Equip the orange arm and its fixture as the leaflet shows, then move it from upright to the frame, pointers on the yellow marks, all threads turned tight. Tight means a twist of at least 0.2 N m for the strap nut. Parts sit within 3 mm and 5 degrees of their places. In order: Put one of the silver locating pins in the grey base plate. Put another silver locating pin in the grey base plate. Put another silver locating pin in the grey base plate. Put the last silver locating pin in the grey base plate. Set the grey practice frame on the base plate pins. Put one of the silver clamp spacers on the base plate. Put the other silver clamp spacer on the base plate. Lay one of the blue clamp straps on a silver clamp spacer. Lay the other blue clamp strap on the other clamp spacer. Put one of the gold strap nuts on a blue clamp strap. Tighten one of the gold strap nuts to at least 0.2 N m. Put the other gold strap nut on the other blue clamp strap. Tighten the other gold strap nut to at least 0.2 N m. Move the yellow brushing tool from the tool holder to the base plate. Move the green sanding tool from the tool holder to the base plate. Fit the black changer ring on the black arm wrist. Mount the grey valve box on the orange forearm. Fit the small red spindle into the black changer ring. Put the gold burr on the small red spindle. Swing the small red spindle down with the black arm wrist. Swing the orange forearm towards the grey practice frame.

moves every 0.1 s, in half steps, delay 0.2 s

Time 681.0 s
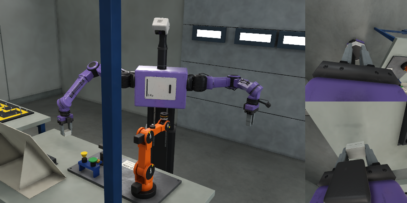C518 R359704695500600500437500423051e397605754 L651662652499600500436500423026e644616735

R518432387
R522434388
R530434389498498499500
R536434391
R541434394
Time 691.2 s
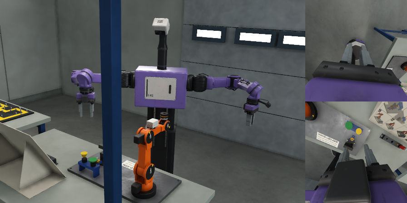C518 R409647624500599487400500501048e383611711 L651662652499600500436499423026e644616735

R383546549495536502500e506510576
R384548550495538502500
R383546549495538502500
R385546548497538503500
R385548548497536503500
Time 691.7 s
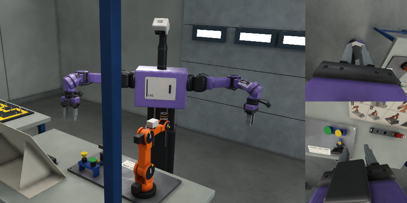C518 R382658635496599485405500530048e385614728 L651662652499600500436500423026e644616735

R385552548497536503500
R385554548497536503500
R385554548496538505500
R387556549496538505500
R388558547496538505500
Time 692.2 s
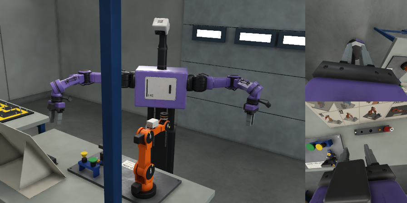C518 R356669646490598484417500556048e387616735 L651662652499600500436499423026e644616735

R390562546496536505500
R391566544496536505500
R396570544496536505500
R402576540498538506500
R417578533498536506500
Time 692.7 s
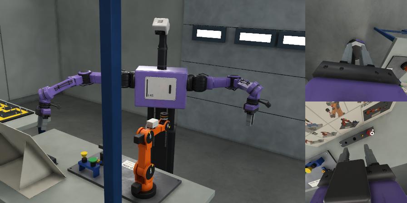C518 R331683657483597485436500577048e387616733 L651662652499600500436499423026e644616735

R443574522498528506500
R469558511498520504500
R490534504
hold
hold
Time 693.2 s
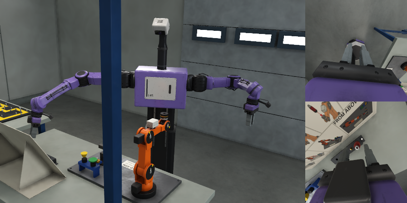C518 R316699663478597489455500589048e385617724 L651662652499600500436500423026e644616735

hold
hold
hold
hold
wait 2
R501498498
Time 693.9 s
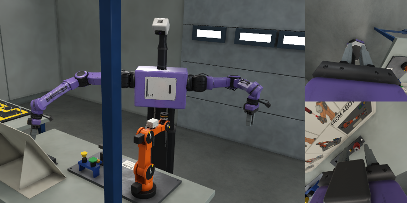C518 R316700663477597489456500590048e385617724 L651662652499600500436500423026e644616735

hold
hold
R502500501
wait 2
R500530500
R500558500
R500574500499500502500
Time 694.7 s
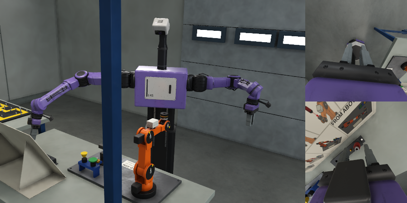C518 R317700663477597489456500590048e385617724 L651662652499600500436500423026e644616735

R499564502
R499540502
R499518502
hold
hold
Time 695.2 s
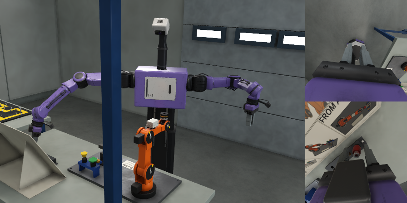C518 R317713663476597489456500590048e384617718 L651662652499600500436500423026e644616735

hold
R500500500500500500460
R500500500500500500460
R502500501500500500466
hold
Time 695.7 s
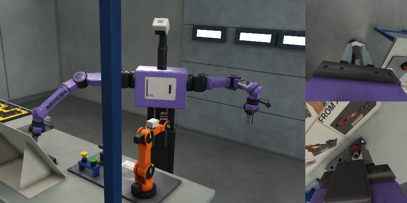C518 R317713663476596488456500590027e384617717 L651662652499600500436500423026e644616735

R503484499
R504454495
R518426482498498499500
R542410461498492499500
R564410444500484500500
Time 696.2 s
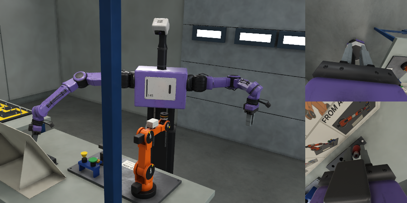C518 R317707662476596488456500590027e384617722 L651662652499600500436500423026e644616735

R579414433502474501500
R587424430501470498500
R592430429501466498500
R594432428501466498500
R598434430500466500500
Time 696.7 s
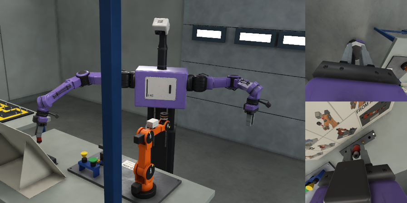C518 R334688648479596484440500580027e386616729 L651662652499600500436500423026e644616735

R602436431500466500500
R603438434501466498500
R605438435501466498500
R606438436501466498500
R607440438500466500500
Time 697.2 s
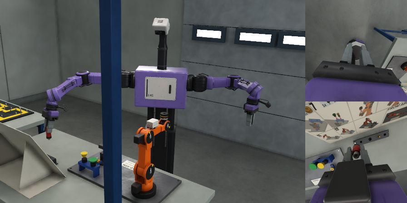C518 R356674633484596479422500562027e385616726 L651662652499600500436500423026e644616735

R609440441500466500500
R609440445501466498500
R612442449501466498500
R612442449501466498500
R613442451500466500500
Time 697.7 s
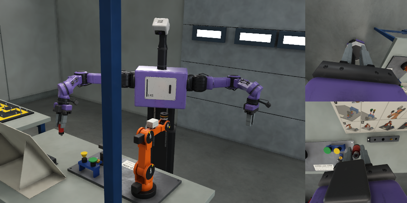C518 R381660621490597476408500539027e384613717 L651662652499600500436500423026e644616735

R614442454500466500500
R615444456498466499500
R616444459499466497500
R617444462501466498500
R617444463500466500500
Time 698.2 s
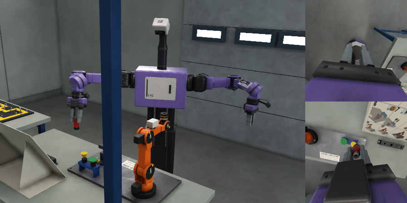C518 R404649611495596474401500517027e384610706 L651662652499600500436500423026e644616735

R618446466500466500500
R621446469500468500500e524472426
R621448474501468498500e528474425
R622448477501466498500
R621448478499466497500
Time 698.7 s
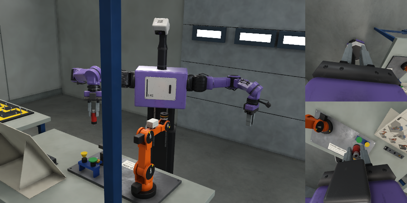C518 R433635603503597474401500488027e389602686 L651662652499600500436500423026e644616735

R622448481498466499500
R625450486498468499500e552464431
R626450489500468500500e556468432
R626452493500468500500e561468434
R625452495498466499500e566466439 L500500500
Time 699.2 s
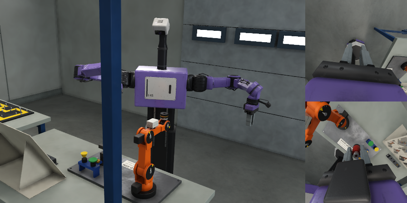C518 R461624599510597476407500463027e400594670 L651662652499600500436500423026e644616735

R626456500498466499500e570466445
R626456504499466497500e573472448
R628460509501466498500e578472452
R628464514501466498500e584474454
R629468516498466499500e586476460
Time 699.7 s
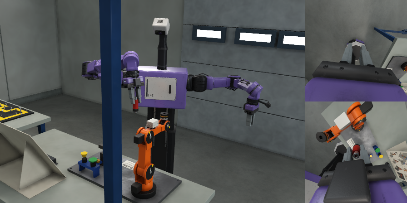C518 R490614599516597480420500440027e416586657 L651662652499600500436500423026e644616735

R627478522498468499500e586484464
R625492527498468499500e583492467
R603512527498470499500e565504473
R567534521499476497500e535520478
R530540510499484497500
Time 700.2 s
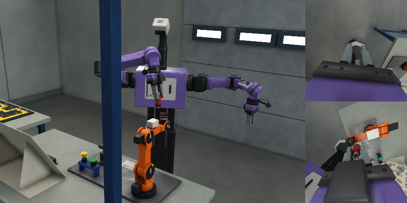C518 R518610604520597484438500421027e436583649 L651662652499600500436500423026e644616735

R507528505501492498500
hold
hold
hold
hold
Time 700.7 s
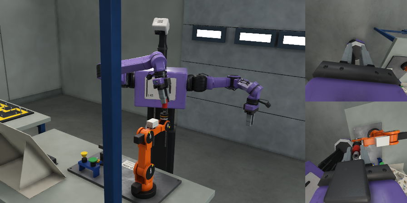C518 R522616605522596486444501417027e437586647 L651662652499600500436500423026e644616735

hold
hold
hold
hold
hold
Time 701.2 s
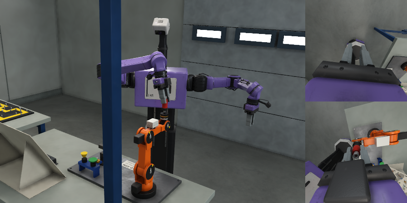C518 R522616605522597486444501417027e437586647 L651662652499600500436500423026e644616735

R498500499
hold
R497500501
hold
hold
hold
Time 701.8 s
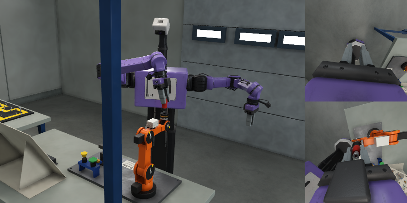C518 R522616606522596486444501417027e436586647 L651662652499600500436500423026e644616735

R500500500
R498504499
R498508499497500501500
R497512501
R499512502
R499512502
R500512500
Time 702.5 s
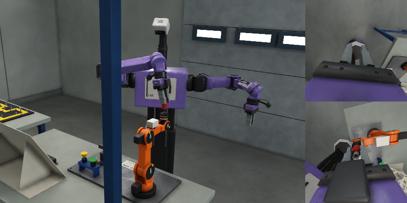C518 R522617605521596485444499417027e436586647 L651662652499600500436500423026e644616735

R500516500
R498516499
R499514502
R499514502
R499520502502500501500
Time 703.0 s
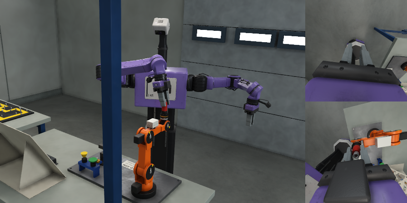C518 R522620605522596484444499417027e435588647 L651662652499600500436500423026e644616735

R498524499
R499500497500500500500
R499498497502500501500
hold
hold
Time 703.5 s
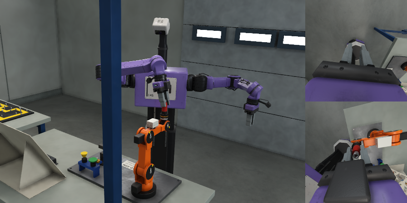C518 R522620606522596484444499417027e435587647 L651662652499600500436499423026e644616735

hold
R498498499
hold
hold
R498496499
R498496499502500501500
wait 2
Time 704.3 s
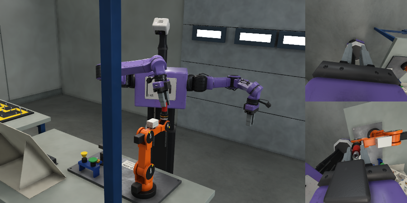C518 R522620606522596485444500417027e435587647 L651662652499600500436500423026e644616735

hold
hold
R498500499
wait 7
R498500499500500500515
hold
hold
hold
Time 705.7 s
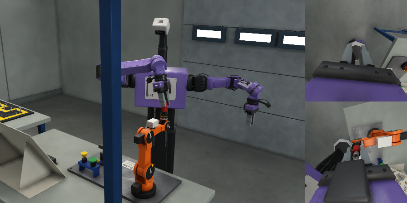C518 R522620605521596485444500417042e435587647 L651662652499600500436500423026e644616735

hold
R502470501
R499432502
R474412506500504500500e494458521
R437422517500508500500e459466531
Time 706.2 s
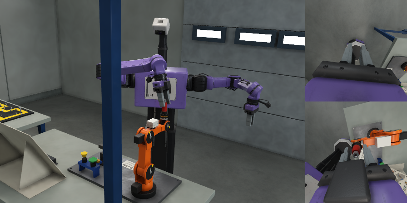C518 R522616605521597485444500417042e436584648 L651662652499600500436500423026e644616735

R401456526500518500500e421484541
R377488532500524500500e399498552
R368514532500530500500e390512558
R366528532502532501500e391520566
R370534533502532501500e398526570
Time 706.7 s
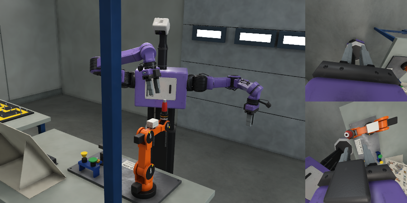C518 R505606610520596482435499424042e425580654 L651662652499600500436499423026e644616735

R372538534502532501500e404534577
R373542535502532501500e411542580
R372546534502532501500
R372548534504532502500
R372550534503532503490
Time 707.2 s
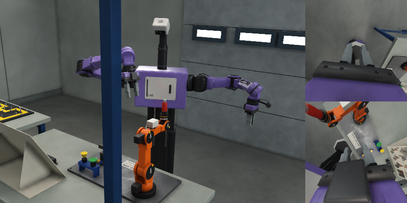C518 R473615618515596477417500444042e398589675 L651662652499600500436499423026e644616735

R374550533501532503500
R376552533501532503500
R376554533502532501500
R376556533502532501500
R374558533502532501500
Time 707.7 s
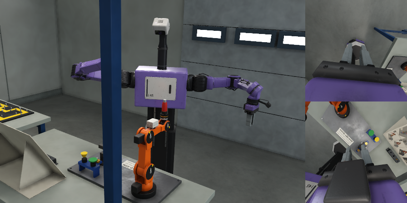C518 R447624624509596475407500464032e388598692 L651662652499600500436499423026e644616735

R376558533502532501500
R378560534502532501500
R378560534501532503500e505546588
R379562532501532503500
R379564532501532503500
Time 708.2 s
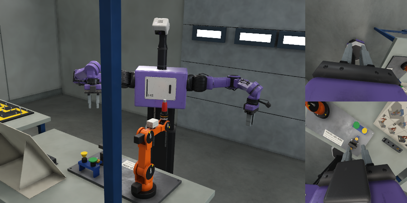C518 R417638632503596474400501490032e384614719 L651662652499600500436499423026e644616735

R379566532502532501500
R380566533502532501500
R380566533499532502500
R382568534499532502500
R383570532499532502500
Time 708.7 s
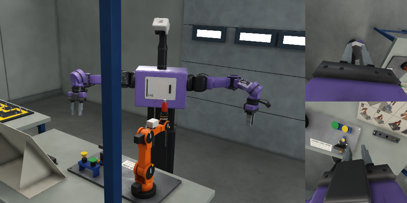C518 R390652639497597474401500515032e388621734 L651662652499600500436500423026e644616735

R383572532502532501500
R384574530501532503500
R386576531501532503500
R388578532499532502500
R389580532499532502500
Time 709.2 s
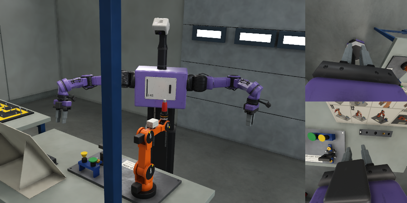C518 R364668646490597476408500539032e390624740 L651662652499600500436499423026e644616735

R392582531499532502500
R395586530499532502500e494508482
R399592530499532502500e491506475
R404596528499532502500e487500464
R415602523501532503500e484494455
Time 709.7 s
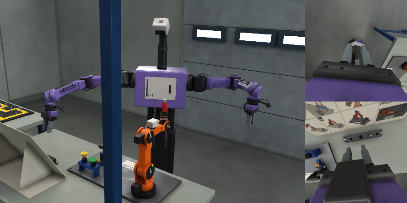C518 R343685652486597479419501558032e390625738 L651662652499600500436499423026e644616735

R426608522501532503500
R446600517501528503500
R467586512499522502500
R484554507499514502500
R494528504
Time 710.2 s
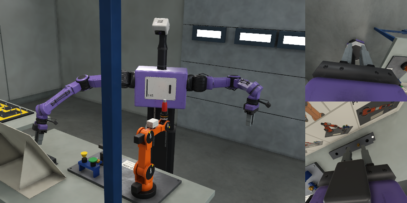C518 R326710657481597484436500576032e385623725 L651662652499600500436500423026e644616735

hold
R500500500499500502500
hold
hold
hold
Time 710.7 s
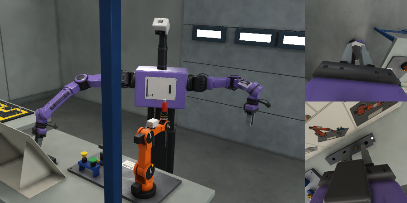C518 R325713657480597484438500578032e385622723 L651662652499600500436500423026e644616735

R501520498
R501538498
R501548498498500499500
R498540499
R497526501500502500500
hold
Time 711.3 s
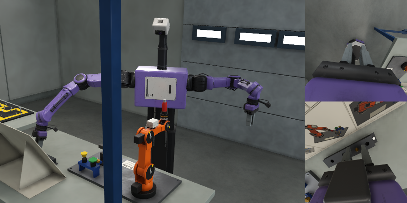C518 R325720657480597484438500578032e384619716 L651662652499600500436500423026e644616735

hold
hold
R500500500500500500468
hold
hold
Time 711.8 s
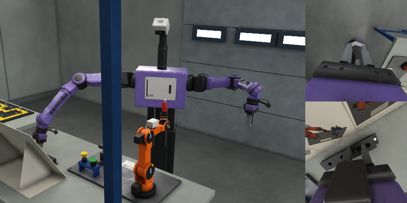C518 R325722657479597484439500579031e384618713 L651662652499600500436500423026e644616735

hold
R503496499
R503466497499498497500
R506430496
R520400493
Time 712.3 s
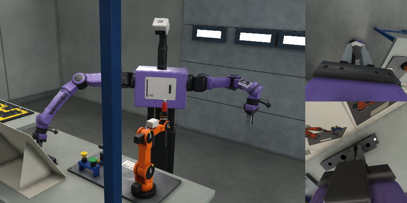C518 R325722657480597484438500579010e384619715 L651662652499600500436500423026e644616735

R541386489497498501500
R564390485
R580398479501496503500
R590408474e516510541
R595414474501494498500
